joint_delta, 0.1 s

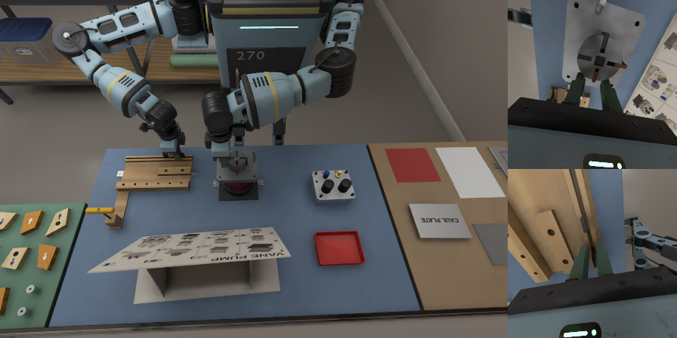R joints 101 73 -113 128 69 -69 -29, 326 -334 857, 0 0 -100, -100 2 0, 15. L joints 111 -14 -100 67 -83 82 -10, 436 -149 980, 0 1 -100, 100 -1 0, 29. Torso joints 473. Base. Camera 880 -94 1643, -52 5 -85, 6 100 2

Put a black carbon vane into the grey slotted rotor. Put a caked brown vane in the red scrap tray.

R500500500501500500501485 L500501500501500500501474 B500500500
